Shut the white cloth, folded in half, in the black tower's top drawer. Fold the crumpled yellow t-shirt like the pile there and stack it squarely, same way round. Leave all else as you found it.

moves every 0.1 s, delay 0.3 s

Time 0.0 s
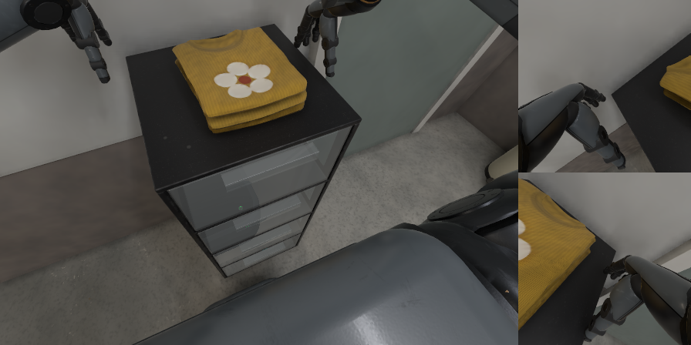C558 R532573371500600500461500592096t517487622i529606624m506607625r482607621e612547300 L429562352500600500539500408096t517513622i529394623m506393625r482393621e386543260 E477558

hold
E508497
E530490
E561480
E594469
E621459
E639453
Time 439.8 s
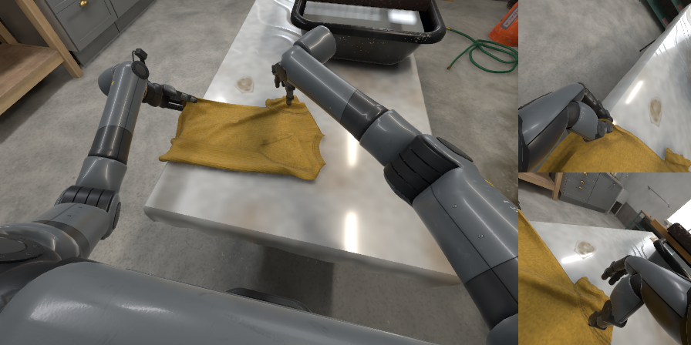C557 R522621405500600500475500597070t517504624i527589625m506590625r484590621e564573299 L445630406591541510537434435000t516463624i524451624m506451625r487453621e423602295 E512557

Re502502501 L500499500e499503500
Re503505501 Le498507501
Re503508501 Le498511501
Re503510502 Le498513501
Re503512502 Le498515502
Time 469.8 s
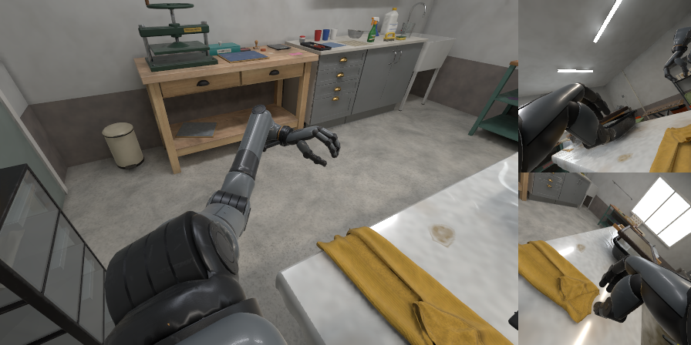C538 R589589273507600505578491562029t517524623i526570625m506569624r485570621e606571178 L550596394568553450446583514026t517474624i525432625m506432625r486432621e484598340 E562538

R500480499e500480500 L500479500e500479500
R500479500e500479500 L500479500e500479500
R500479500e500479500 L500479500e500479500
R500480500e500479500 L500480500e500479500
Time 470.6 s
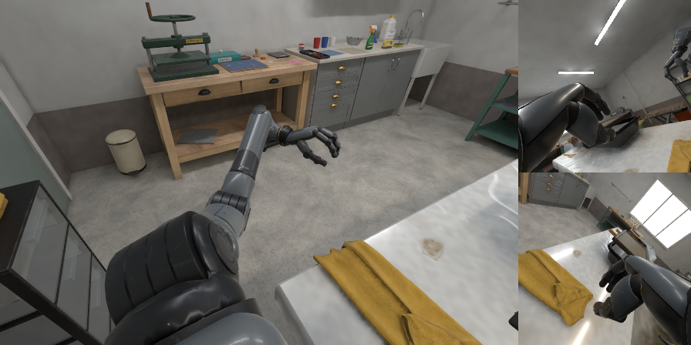C538 R589589273507600505578491562029t517524623i526570625m506569624r485570621e606571178 L550596394568553450446583514026t517475624i525432625m506432625r486432621e484597340 E562538

R500479500e500480500 L500479500e500479500
R500480499e500480499 L500481500e501479500
R500485499e499481498 L500485500e501479500
R500490500e499486498 L500489500e500485500
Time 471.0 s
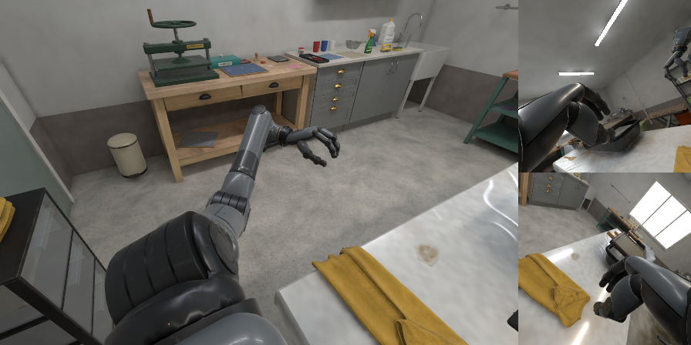C538 R589589273507600505578491562029t517524623i526570625m506569624r485570621e606571178 L550596394568553450446583514026t517474624i525432625m506432625r486432621e484597340 E562538

R500494500e500493500 L500494500e500492500
Re500498500
hold
hold
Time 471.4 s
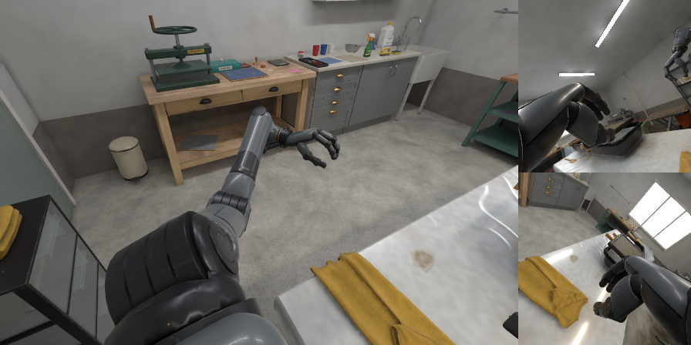C538 R589591273507600505578491562029t517524623i526570625m506569624r485570621e606573177 L550598394568553450446583514026t517474624i525432625m506432625r486432621e484599340 E562538

hold
Le495499501
Le485495504
Le479490506
Le478487507
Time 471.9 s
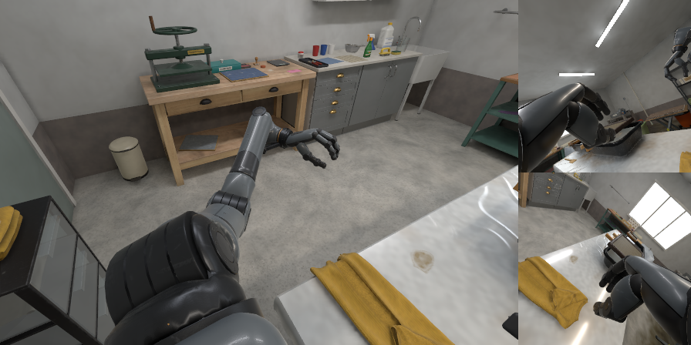C538 R589591273507600505578491562029t517524623i526570625m506569624r485570621e606573177 L550598394568553450446583514026t517474624i525432625m506432625r486432621e483599340 E562538

L499500500e480485508
L499500500e482484508
R501500500e499504500 L500500498500499500500e484488505
R505502498502500498500e494519499 L503502493501497500500e484502496
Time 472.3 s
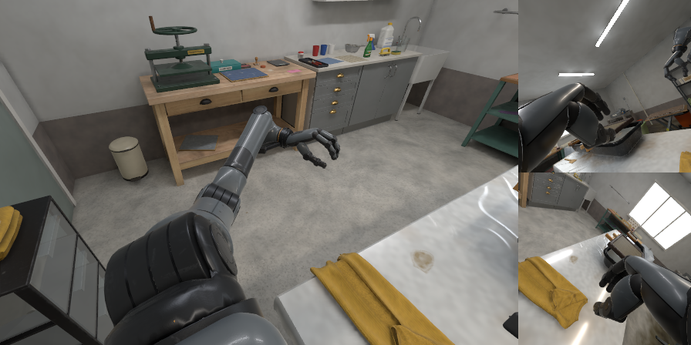C538 R589591273507600505578491562029t517524623i526570625m506569624r485570621e606573177 L551598394568553450446583515026t517474624i525432625m506432625r486432621e475593343 E562538

R509505496504501496500e487535495 L506504487502495500500
R513508492505501493500e480543491 L509506480503493500500
R516510491506501491500e476542485 L512506475504490499500
R518512489507502490500e474537477 L515508470504488498500
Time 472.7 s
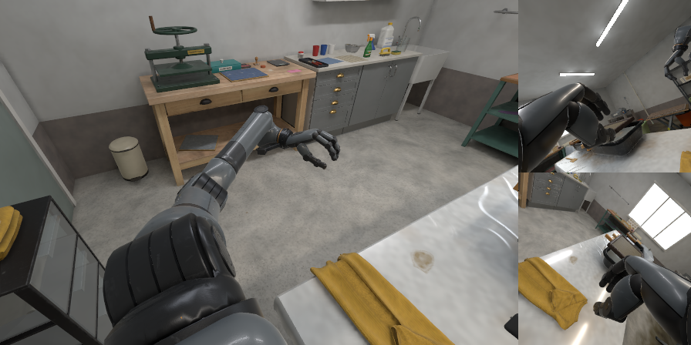C538 R590592273509599507578489561029t517524623i526570625m506569624r485570621e603581176 L552599392569554452445583514026t517474624i525432625m506432625r486432621e467593342 E562538

R520513489508502489500e476525470 L516509467505487498500
R520514489509501488500e479512464 L516509466505487499500
R519514489509501487500e483503462 L517509466505487499500
R518514489508501488500 L517510466505487499500
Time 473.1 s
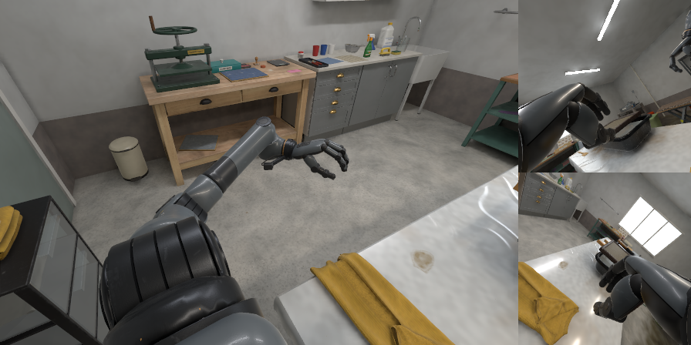C538 R598596270521596516577473558029t517524623i526569625m506569624r485570621e593596167 L558602381576556467444582511026t517474624i525432625m506432625r486432621e455601331 E562538

R516514490508501489500 L517510466505487499500
R514515490508501489500 L517509466504488498500
R514515490507501489500 L517510466502488498500
R514515490507501490500 L517510467501488498500
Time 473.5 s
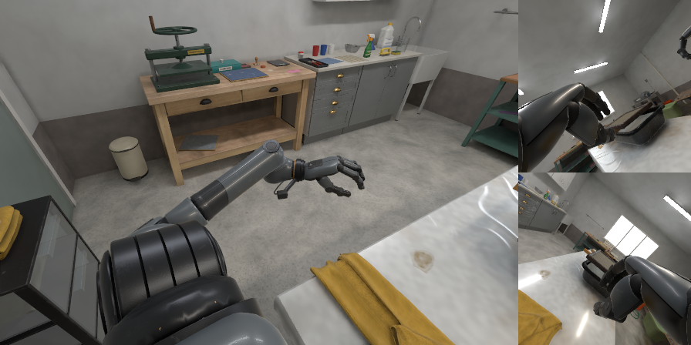C538 R607601266538588528571453552029t517524623i526569625m506569624r485570621e586597152 L565607367581557487443582506026t517474624i525432625m506432625r486432621e445605321 E562538

R514515490507501491500 L517509467501489497500e489491500
R513515490507501491500 L518509466501489497500
R512515491507502490500e489499488 L517510466500489497500
R512515491506502490500e490500491 L515510466500489497500
